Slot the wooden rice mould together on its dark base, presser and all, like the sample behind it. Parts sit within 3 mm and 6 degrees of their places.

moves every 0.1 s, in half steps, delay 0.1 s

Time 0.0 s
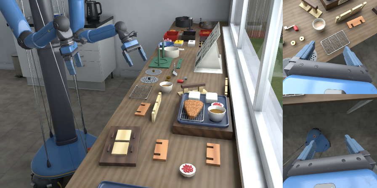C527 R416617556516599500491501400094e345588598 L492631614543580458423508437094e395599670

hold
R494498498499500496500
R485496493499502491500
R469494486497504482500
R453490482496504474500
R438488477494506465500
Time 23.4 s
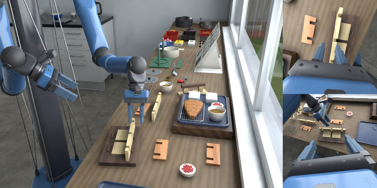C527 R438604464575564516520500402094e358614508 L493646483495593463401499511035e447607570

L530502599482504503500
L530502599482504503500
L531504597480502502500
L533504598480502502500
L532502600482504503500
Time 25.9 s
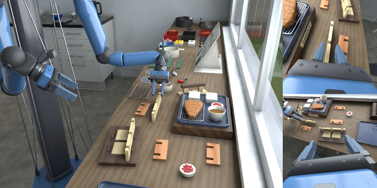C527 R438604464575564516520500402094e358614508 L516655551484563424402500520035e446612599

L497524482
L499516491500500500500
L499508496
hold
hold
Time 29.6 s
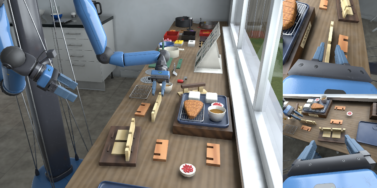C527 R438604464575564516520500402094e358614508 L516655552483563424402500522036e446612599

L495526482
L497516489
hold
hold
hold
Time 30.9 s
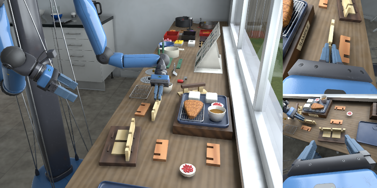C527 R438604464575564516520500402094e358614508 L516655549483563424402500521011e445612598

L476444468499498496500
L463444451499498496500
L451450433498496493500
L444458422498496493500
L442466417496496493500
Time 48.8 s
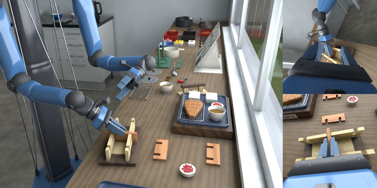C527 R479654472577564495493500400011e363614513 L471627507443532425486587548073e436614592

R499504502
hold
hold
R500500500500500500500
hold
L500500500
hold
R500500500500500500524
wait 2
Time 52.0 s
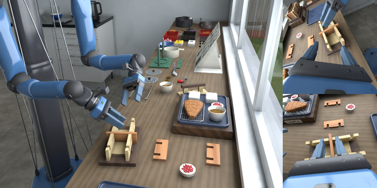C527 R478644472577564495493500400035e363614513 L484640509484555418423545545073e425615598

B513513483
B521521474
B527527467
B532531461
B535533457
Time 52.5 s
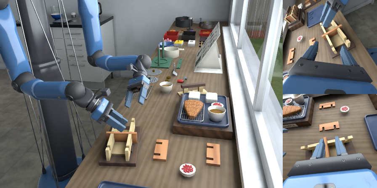C527 R483643463576563488484500401035e374614515 L491640499477555420427545552073e444615593

B535533457
B533531459
B529528463
B524523469
B518518477
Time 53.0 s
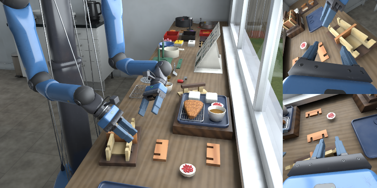C527 R490644446573564476469500405035e389614514 L504640480465555424436545563073e470615581

B511511486
hold
hold
hold
hold
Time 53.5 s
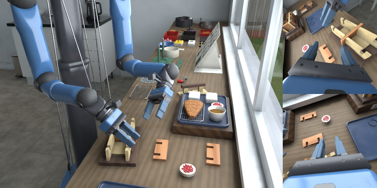C527 R491644443573564474466500406035e391614514 L506640476462555426438545565073e474615579

hold
hold
hold
hold
hold
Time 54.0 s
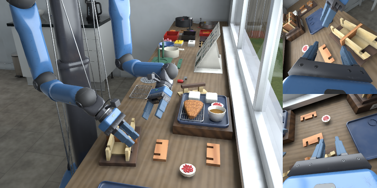C527 R491644443572564474466500406035e392614514 L506640476462555426438545565073e474615579

hold
L502504501504494501500
L510512501511486505500
L518520503518476510500
L522526505526466512500
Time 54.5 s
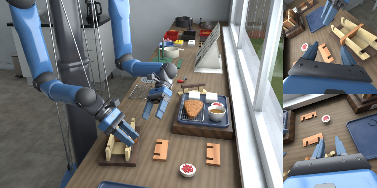C527 R491644443573564474466500406035e391614514 L507642476466558426432540562073e474615579

L523534507533456514500
L527540508537450516500
L529542509536450517500
L527540508536452517500
L522538505531460514500
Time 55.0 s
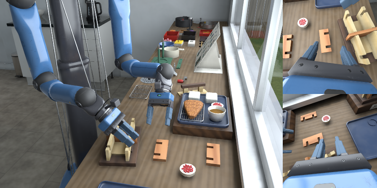C527 R491644443573563474466500406035e391614514 L514652478486577438407511535073e475615577

L517534499522470509500
L509530497513482506500
L504522495507492504500
L499514496504496501500
L499508498
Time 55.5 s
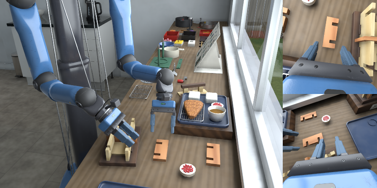C527 R491644443573564474466500406035e391614514 L518660478491586449401500516073e478615573

hold
L500500500
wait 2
L499508496
L500518492
L500528487
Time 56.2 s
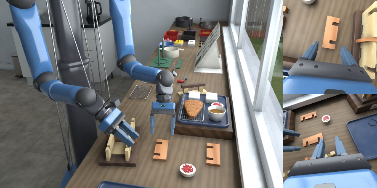C527 R491644443573564474466500406035e391614514 L517663477492586449401500516073e478615573

L501532484498502499468
L500526487
L498516493500500500500
L499506498
hold
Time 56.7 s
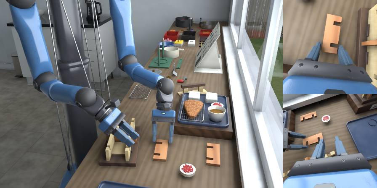C527 R491644443573564474466500406035e391614514 L517669474492586449401500517049e479614571

hold
hold
hold
R501496502504498499500 L500492500500500500490
R503490505508494500500 L500482500
R506484508515488500500 L500468500498502499500
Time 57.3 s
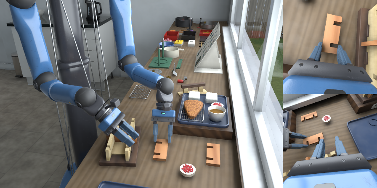C527 R491643443573564477468503405035e392614513 L517667474492586449401500516049e479614571

R509478513521482500500 L500456500495508496500
R510472516527478500500 L498448499492516491500
R511468518531476501500 L498444499488526486500
R511466518533476502500 L498448499481536480500
R511464520534476500500 L498452499477544474500
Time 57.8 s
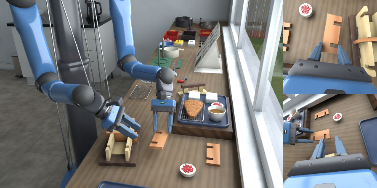C527 R494635448574566509487528405035e400610502 L517653474490581442407514535049e478615573

R509462519534474500500 L498452499475548472500
R509462519533474502500 L498454499475548472500
R509462517533474502500 L496456501475550472500
R509464517532476499500 L496456501475550472500
R509466517529476501500 L496456501475550472500
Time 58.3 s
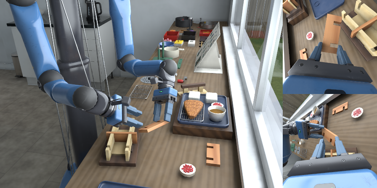C527 R497625453568557546509556418035e409602488 L516641474481569431440548564049e477615575

R511470520529478501500 L495458503475548473500
R514480523523484501500 L495462503478542477500
R518492524515488500500 L496468501481536480500
R520502525508494500500 L498478501488526486500
R516510522504498501500 L498488501492514491500
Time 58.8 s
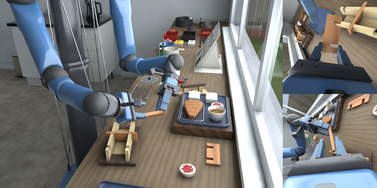C527 R501621459559547565519570432035e415597482 L515632474468561428477569569049e480614573

R512510516 L498494501
R509506511 L499498502498502499500
hold
hold
hold
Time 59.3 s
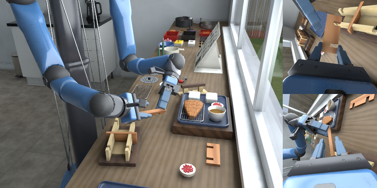C527 R503623461559547566519571432035e416597483 L515631474466560427481571568049e480614573

R506504506
R512510514499498498500
R520514525
R523518528498500499472
R518516522
R512508514
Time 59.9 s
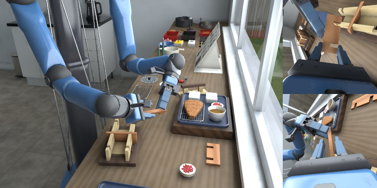C527 R508626466559547566520570431035e418597486 L515631474467560427481571568049e480614573

R505502506 L498498499
hold
hold
R500500500 L500500500
hold
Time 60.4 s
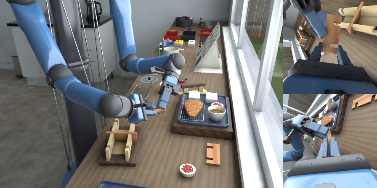C527 R509627467559547565520570431011e418597486 L515631474467560427481571568049e480614573

hold
L500500500500500500524
hold
hold
hold
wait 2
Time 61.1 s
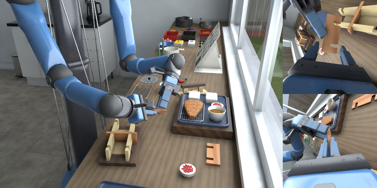C527 R509627467559547565520570431011e418597486 L515631474467560427481571568073e480614573

L499498502
R496496499 L502492507
R493496496 L508488515
R489496496498502499500 L517488520504496501500
R483496501494504500500 L529490521509488505500
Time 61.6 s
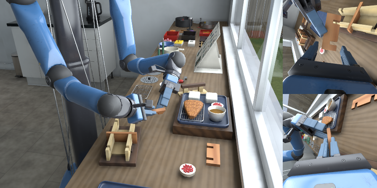C527 R507626467560548565520569431011e417598487 L517629477467561428479570568073e481614573

R476502511486506498500 L547500517514478510500
R472506523480508498500 L562514509519470514500
R466512536473510498500 L575532496526460518500
R462516543470512497500 L584548486531452522500
R458518548466516496500 L585552482532450524500
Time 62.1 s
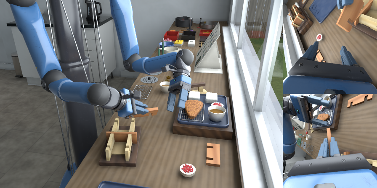C527 R499629474565559547514552416011e404609501 L535635477480571433447550569073e488613567

R457518552462516495500 L586554480532448524500
R454518555460516494500 L587554483533448523500
R452518554460518494500 L584554484533448523500
R453516552462518495500 L581552483533450523500
R456516547466514496500 L574548483530454520500
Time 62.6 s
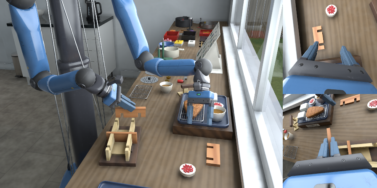C527 R486634489573567511500517401011e379615526 L559650472490586451411514544073e504605553

R466518536474512496500 L559544485524462516500
R476520524480508498500 L544540486519472512500
R485518514488504498500 L524532489511484505500
R494516506 L509524492504492501500
R499514502 L502516494
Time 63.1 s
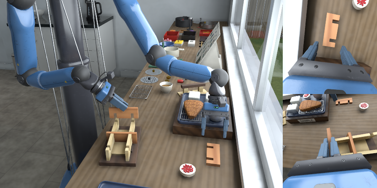C527 R480639495575566495493500400011e365613532 L569660469491592462403500523073e515597544

R500508500 L501508496
L501504498
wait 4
R499500502
hold
hold
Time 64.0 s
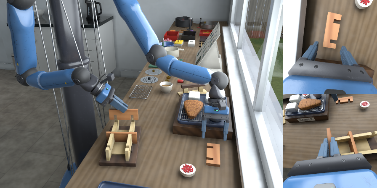C527 R480640495575566495493501400011e365613532 L569662468491592462403500523073e515596543

hold
R500502500
R501504498498500501500
R502506499
R502508501
R500510500
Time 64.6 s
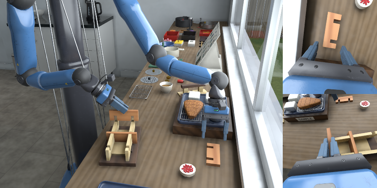C527 R481642495574567495493500400011e365613532 L569662468491592462403500523073e515596543

R500510500
R500510500
R498510499
R498510499
R500510500
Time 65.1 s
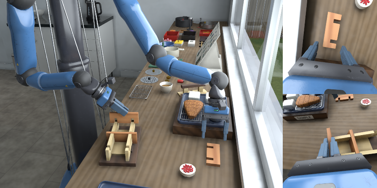C527 R480645495575566495493500400011e365613532 L569662468491592462403500523073e515596543

R499510502
R499510502
R500510500
R500510500
R500510500
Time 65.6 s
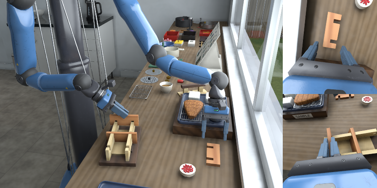C527 R480648495575566495493500400011e365613533 L569662468491592462403500523073e515596543

R500510500
R500510500
R500510500
R500508500
R500510500
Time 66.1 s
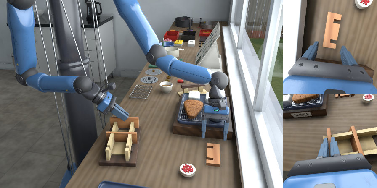C527 R481651495575566495493500400011e365613533 L569662468491592462403500523073e515596543

R500510500
R500510500
R498510499
R498510499
R500510500
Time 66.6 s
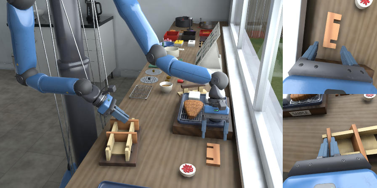C527 R480654495575566495493500400011e365613533 L569662468491592462403500523073e515596543

R500508500
R500504500
hold
L500500500502500501500
hold
hold
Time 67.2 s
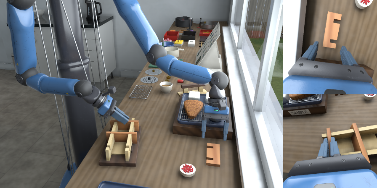C527 R481655495575566495493499400011e365613533 L569662468491592463403500523073e515596543

R500500500
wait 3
R500500500500500500524 L499508498
L500518494498500499500
L499526491
L497530489500500500468
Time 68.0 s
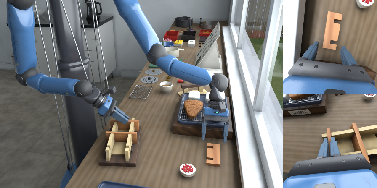C527 R481655495575566495493500400020e365613533 L569665467491592462403500523073e516595542

R500494500 L497524491
R500486500 L499516496
R499468502 L498508499
R499454502
R500456500 L500498500
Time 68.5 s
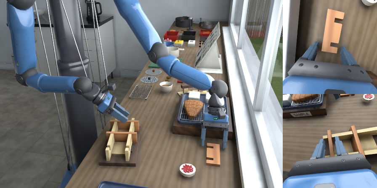C527 R480648495575566495493500400035e365613533 L568669466491592462403500523063e517593540

R500468500
R500482500
hold
hold
hold
R506496495504500499500 L500490500
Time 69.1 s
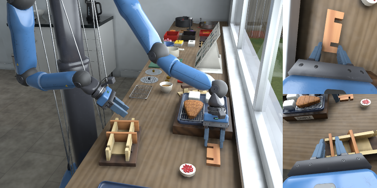C527 R480644495575566495493500400035e365613532 L568669466491592462403500523049e517593540

R512488487508498500500 L500480500
R522480477515494500500 L498468501498502499500
R533474468523490501500 L493458504495506496500
R541466460529490501500 L484450512492514491500
R545458455534488500500 L474448517488524486500
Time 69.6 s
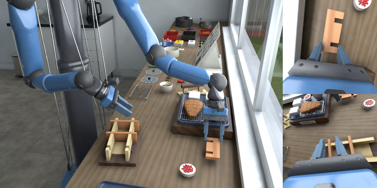C527 R488638487574566511499517401035e379615526 L567660467492591459404505528049e512598544

R546456453534486500500 L463448524481536480500
R546456451534486500500 L453450530476544476500
R546454451534488500500 L448452534473548473500
R544454453533488502500 L447454536471550470500
R544456453533488502500 L445454536471550470500
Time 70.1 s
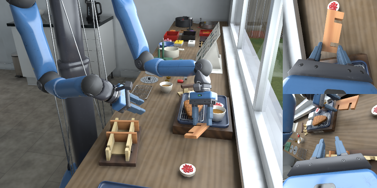C527 R501626474571557541511548413035e402610504 L554646475494582442427536559049e497609560

R546458453533488502500 L445454536471550472500
R543462461529490501500 L445454536473550473500
R540470472525492499500 L448456532475548473500
R539486489517494499500 L454462528478540477500
R538498505511496499500 L464470522481532482500
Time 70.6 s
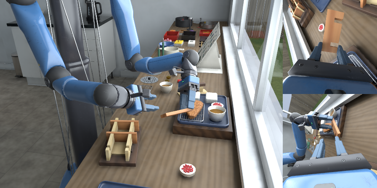C527 R512617465566544561519569430035e418598486 L540634484484568429469565569049e486614571

R537512522 L476480516487522488500
R538520533 L489490509494510494500
R534522531 L495496503498504499500
R527518527
R519512518
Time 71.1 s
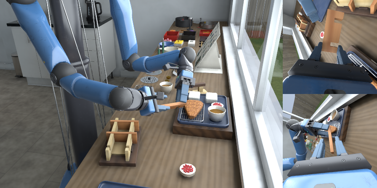C527 R522621472566542562520570432035e423596488 L537631487480565426481571568049e484614573

R513508512
R505504506500500500500
hold
hold
hold
B500498499
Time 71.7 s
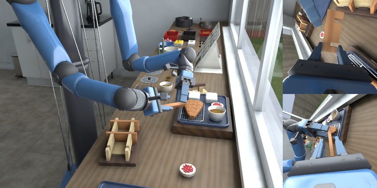C527 R524623474566542562520570432035e424595488 L537631487480565427480571568049e484614573

B501490497
B502479493
B503468490
L490496493501500498500 B504458487
B505450484
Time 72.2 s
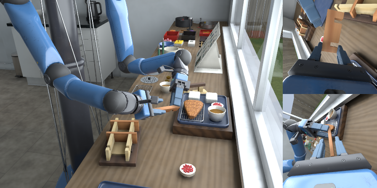C527 R511623464567543560517570431035e411595481 L524631476478565427482571568049e474614563

L493498496 B505444482
B505440481
B505437480
B506436479
B506436479
